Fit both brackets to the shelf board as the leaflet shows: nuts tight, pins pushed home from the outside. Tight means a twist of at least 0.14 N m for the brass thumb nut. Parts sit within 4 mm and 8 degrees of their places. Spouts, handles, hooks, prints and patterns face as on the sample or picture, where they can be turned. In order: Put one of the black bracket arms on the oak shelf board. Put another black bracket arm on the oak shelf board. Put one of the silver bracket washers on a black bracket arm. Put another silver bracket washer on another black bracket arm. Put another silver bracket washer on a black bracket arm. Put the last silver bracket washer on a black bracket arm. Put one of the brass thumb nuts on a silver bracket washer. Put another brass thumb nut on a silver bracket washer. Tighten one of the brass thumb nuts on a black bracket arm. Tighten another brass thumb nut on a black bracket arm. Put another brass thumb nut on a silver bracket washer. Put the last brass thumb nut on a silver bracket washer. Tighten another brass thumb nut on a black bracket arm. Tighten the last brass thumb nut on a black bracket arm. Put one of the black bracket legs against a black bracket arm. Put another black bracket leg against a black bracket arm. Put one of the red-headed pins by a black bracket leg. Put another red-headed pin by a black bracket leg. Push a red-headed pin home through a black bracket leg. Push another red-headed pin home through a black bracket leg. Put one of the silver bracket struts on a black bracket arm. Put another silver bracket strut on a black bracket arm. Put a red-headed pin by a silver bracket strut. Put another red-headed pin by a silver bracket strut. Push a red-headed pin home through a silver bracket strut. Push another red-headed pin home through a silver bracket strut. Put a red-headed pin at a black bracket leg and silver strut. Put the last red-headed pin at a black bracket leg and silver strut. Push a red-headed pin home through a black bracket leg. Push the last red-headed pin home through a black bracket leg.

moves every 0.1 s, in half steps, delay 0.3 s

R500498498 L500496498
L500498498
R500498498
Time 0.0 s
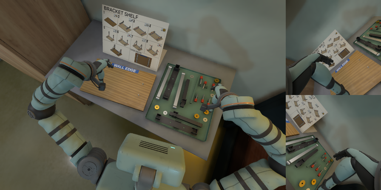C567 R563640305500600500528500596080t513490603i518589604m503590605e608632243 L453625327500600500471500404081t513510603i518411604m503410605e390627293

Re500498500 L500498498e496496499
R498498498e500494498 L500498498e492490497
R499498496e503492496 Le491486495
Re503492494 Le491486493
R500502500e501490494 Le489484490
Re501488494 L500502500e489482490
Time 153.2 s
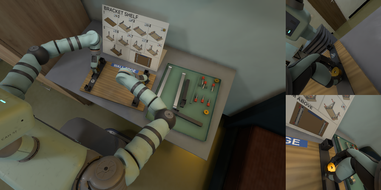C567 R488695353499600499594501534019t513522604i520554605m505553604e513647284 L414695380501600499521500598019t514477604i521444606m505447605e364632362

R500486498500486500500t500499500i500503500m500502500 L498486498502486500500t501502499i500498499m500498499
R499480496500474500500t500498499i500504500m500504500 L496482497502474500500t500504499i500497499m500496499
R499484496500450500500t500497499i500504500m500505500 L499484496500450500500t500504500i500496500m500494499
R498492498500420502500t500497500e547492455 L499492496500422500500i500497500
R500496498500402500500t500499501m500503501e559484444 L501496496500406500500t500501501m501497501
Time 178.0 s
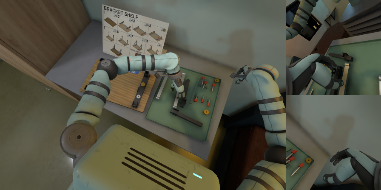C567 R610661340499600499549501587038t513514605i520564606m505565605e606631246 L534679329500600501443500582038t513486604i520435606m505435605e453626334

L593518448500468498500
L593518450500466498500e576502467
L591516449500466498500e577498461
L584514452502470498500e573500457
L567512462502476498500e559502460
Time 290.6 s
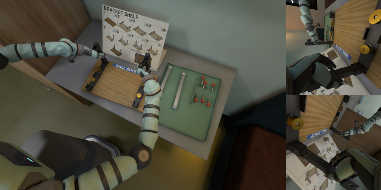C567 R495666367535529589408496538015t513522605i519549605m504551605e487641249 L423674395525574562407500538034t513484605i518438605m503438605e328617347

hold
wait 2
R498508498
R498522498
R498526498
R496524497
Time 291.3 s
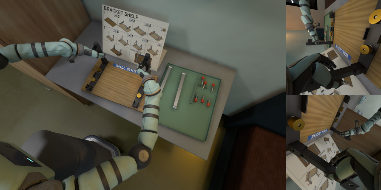C567 R495666367535529589408496538015t513522605i519549605m504551605e487642249 L423674395525574562407500538034t513484605i518438605m503438605e328617347

R496516497
R496504497
R498498498
hold
hold
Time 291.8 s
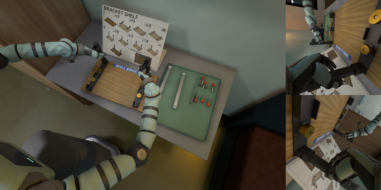C567 R494673367535529589408496538015t513522605i519549605m504551605e484646250 L423674395525574562407500538034t513484605i518438605m503438605e328617347

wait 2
Rt501508498i499494498m500499500
R498498498t501500500i500499500m500499500
Rt500499500i500501500m500501500
Rt500499500i500502500m500502500
Rt500498500i500502500m500503500
Rt501497500i500503500m500503500
Rt501493500i500511500m500509500
Rt500495500i499510500m500509500
Rt500498500
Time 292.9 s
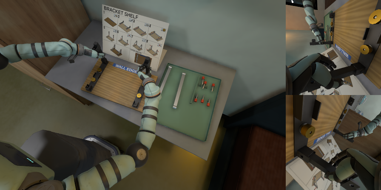C567 R495674367535529589408496538019t512520605i519551606m504553606e484647250 L423674395525574562407500538034t513484605i518438605m503438605e328617347

hold
hold
hold
R492492485 L497494493
R484484461 L496488489e502486500
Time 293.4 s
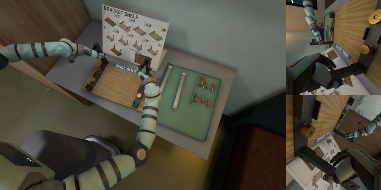C567 R495674367535529589408496538034t513515605i518562606m504563606e484647250 L423674395525574562407500538034t513484605i518438605m503438605e328617347

R477480442501500504500 L494482485
R478480432502504510500 L493480481
R483484429503508519500 L491480482
R487488427504510529500 L491480482
R491490428503512533500 L493480483
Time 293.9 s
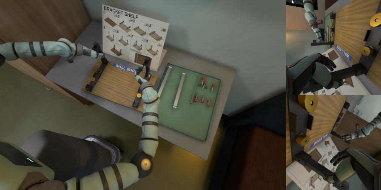C567 R492671358536529589408494539034t513515605i518562606m504563606e488646241 L422671393525574562407500538034t513484605i518438605m503438605e328614347

R493492428503514535500 L493480481
R493492430503514535500 L495482477498500502500
R493490430503514533500 L498486471496500501500
R493492430505514533500 L505494468496500501500
R494492436505514533500 L509500465493500503500
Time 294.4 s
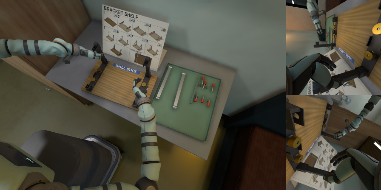C567 R489669338537538585419468549034t513515605i518562606m504563606e492647220 L420667389525574562407500538034t513484605i518438605m503438605e325607347

R496492449503514533500 L511504465491500503500
R498494463503516533500 L511506465491500503500
R499494480503516533500 L511506467493502503500e521494497
R501494494503518533500 L513506468493502503500
R504494511503518531500 L513506466491500505500
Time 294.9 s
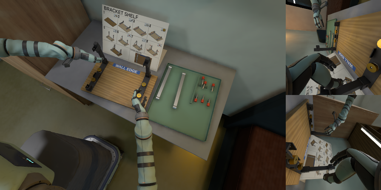C567 R488668322534547581440444558034t513515605i518562606m504563606e489651201 L423667381523578557407500538034t513484605i518438605m503438605e327604346

R506496525501520531500 L511506465491500505500
R508494542501520531500 L511504467493500503500
R510494556501520531500 L511504467493500503500
R512494565502522529500 L511504465491500503500
R512494567502522529500 L511506467491502503500
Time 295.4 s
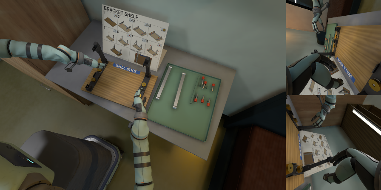C567 R490668324532556576471429565034t513515605i518562606m504563606e486656201 L427669372521583551408499538034t513484605i518438605m503438605e331602346

R513494563502522529500e491514573 L511506467493502503500
R518494553500522528500e490510567 L511504465493500503500
R524494540500524528500e485510556 L511504465491500503500
R528494527500526528500 L511504467491500503500
R532494513500526526500 L511504469493500503500
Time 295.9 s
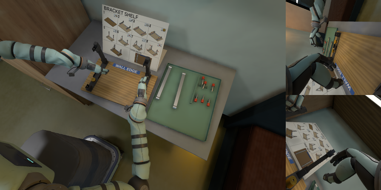C567 R494668341530564570505425566034t513515605i518562606m504563606e484661219 L431672363518587545408499539034t513484605i518438605m503438605e336602345

R536494500500526526500 L508504473496502501500
R543494486500526524500 L508502475496502501500
R546494475500528524500 L507502479496500501500
R550494463498528524500 L505500483496500501500
R551496457498528524500 L502500484496500501500
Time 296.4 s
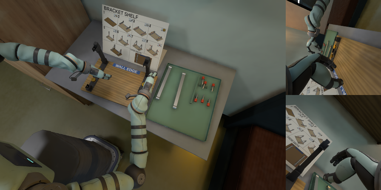C567 R503668346527573563540432561034t513515605i518562606m504563606e480664230 L435674356517590540408499540034t513484605i518438605m503438605e340602344

R553494456498528524500 L502500486
R554494454498528524500e505496495 L502500490498500500500
R554496454499528522500e507494497 L501498492
R553496456499528522500e504496503 L499498494
R549494459499526522500e503494507 L499498494
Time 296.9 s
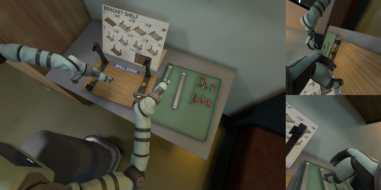C567 R518668335524580555569446548034t513515605i518562606m504563606e479665229 L437675352515592537408499539034t513484605i518438605m503438605e343603343

R537494467499522518500e503494507 L497498495500500502500
R524494477498514510500 L496496497
R512494488499508504500
R505496495500504502500
hold
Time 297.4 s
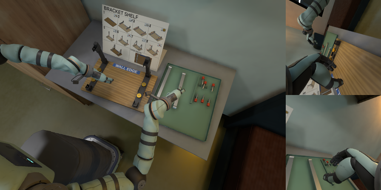C567 R531668325520585550587462530034t513515605i518562606m504563606e481664228 L437675351514592536408499539034t513484605i518438605m503438605e344603343

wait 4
R496496501
L496498499
hold
hold
hold
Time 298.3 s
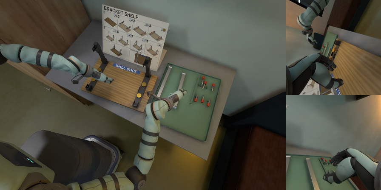C567 R533668324520585549589463528034t513515605i518562606m504563606e481663228 L437675351514592536408499540034t513484605i518438605m503438605e344603343

Li500499500m500501500
Lt500506501i499492501m500508495
Lt500515501i498483501m501519483
Lt500522499i496477499m501524467
Lt500521498i496481498m501517464
Li498490498m500506477
Li499496499m501501490
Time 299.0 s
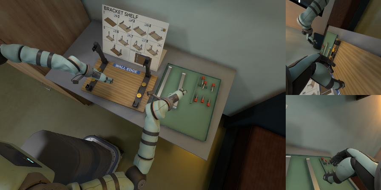C567 R533668324520585549589463528034t513515605i518562606m504563606e481663228 L437675351514592536408499539042t513493606i516426607m504451595e344603343

Lm501500496
hold
Ri499502500m500499499
Rt500494500i499508501m500492496
Rt500485501i497518501m500481483
Rt500478499i496523499m501476467
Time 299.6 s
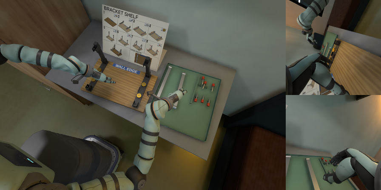C567 R533668324520585549589463528034t513515605i518562606m504563606e481663228 L437675351514592536408499539061t513511603i513412604m505463563e344603343

Rt500479498i496518497m502483463
Rm501493475
hold
Rm500500496
Ri500501500
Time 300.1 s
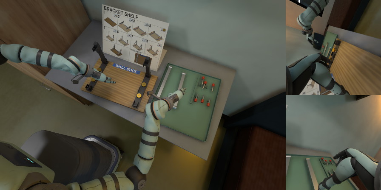C567 R533668324520585549589463528056t513493604i514586605m505537569e481663228 L437675351514592536408499540060t513511603i513412604m506463563e344603343

hold
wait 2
B506495500
B517485499
L504500501498500500500 B528474499
B535467498
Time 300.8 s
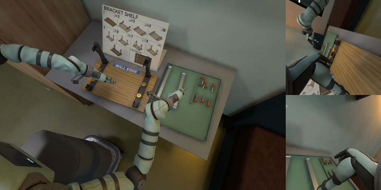C567 R533667324520585549588463528061t513489603i513589604m505537562e481663228 L437675351515592536408499540060t513511603i513412604m506463563e344603343

B538465498
B535469498
B527476499
L483490493 B515486499
hold
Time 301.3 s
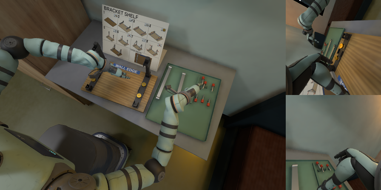C567 R556669332520585548589464528061t513489603i513589604m505537562e500663235 L461676359515593535408499540061t513511603i513412604m506463563e363604350

R487486494
hold
hold
hold
hold
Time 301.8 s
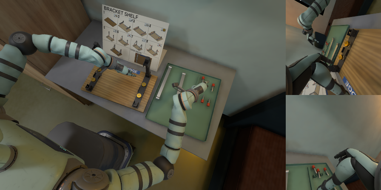C567 R561666333521585549589463527061t513489603i513589604m505537562e509664238 L466674360516592535408500540061t513511603i513412604m506463563e372603354

hold
hold
hold
hold
hold
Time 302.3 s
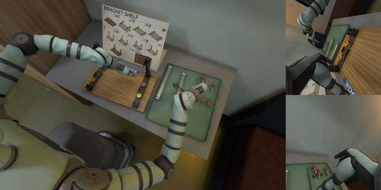C567 R562668333520585549589463528061t513489603i513589604m505537562e510663238 L467675361515592535408500540061t513511603i513412604m506463563e373603354

hold
hold
hold
hold
hold
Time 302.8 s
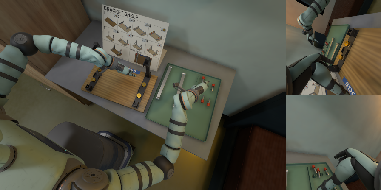C567 R562668333520585549589463528061t513489603i513589604m505537562e510663238 L467675361515592535408500540061t513511603i513412604m506463563e373603354

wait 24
R503506494499510506500t500510501i500495501
R510518489496520512500t500515501i500490501
R514522488496522512500t500515501i500488501
R514522488496524512500t500513500i500490500
R514522488496524514500t500513500i500490499
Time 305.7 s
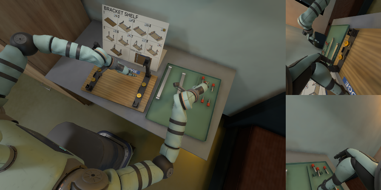C567 R563669332520586547591466523054t513494604i513585605m505537562e509664239 L467675361515592535408500540061t513511603i513412604m506463563e373603354

R514522488496524514500t500514500i500489500
R514522486496524514500t500513500i500489500
R512522488496524514500i500488500
R514522488496524514500t500499500i500498500
R514522488496524512500t500504499i500493499m500500499
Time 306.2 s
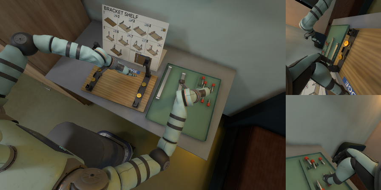C567 R567677329518590539598479503024t513515605i513568605m505537562e506665245 L467675361515592535408500540061t513511603i513412604m506463563e373603354

R514522486496524512500t500502500i500496500m500499500
R512522488496524514500t500503499i500496499
R514520488496524514500t500507498i500492498m500500498
R514518488496522512500t500499500i499500500m500501500
R510516489497516510500t500503500i500497500
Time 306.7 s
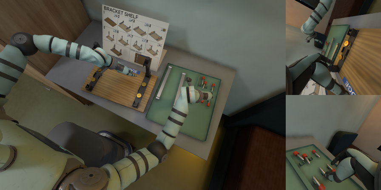C567 R572684326514594532598491482012t513522604i513558605m505536562e504664253 L467675361515592535408500540061t513511603i513412604m506463563e373603354

R505510491499512506500t500497501i500502501m500500502
R501502496500508502500t500501500i500498500m500500501
R498498498500504502500t500498501i500501501
R498496498
hold
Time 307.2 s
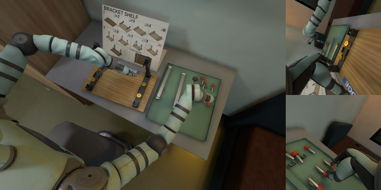C567 R575690323511595528594500466009t513524604i513555605m505537562e503660259 L467675361515592535408500540061t513511603i513412604m506463563e373603354

hold
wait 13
R496516499494502501500t500499500i500501500
R494536501488504502500
R496538501491504503500
R496532497
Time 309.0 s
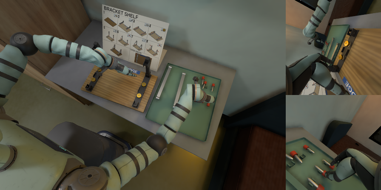C567 R575690323510596528594500465011t513522605i513556606m505537562e503660260 L467675361515592535408500540061t513511603i513412604m506463563e373603354

R496518497
R496506497
R496500497
hold
hold
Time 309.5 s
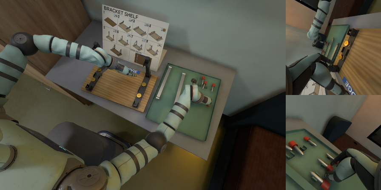C567 R575699323509597522593500463012t513522605i513557606m505537562e503659262 L467675361515592535408500540061t513511603i513412604m506463563e373603354

Rt500506500i500494500
hold
Rt500506500i500493500
Rt500506500i501493500
Rt500503499i500496499
Rt500507498i501491497m500500499
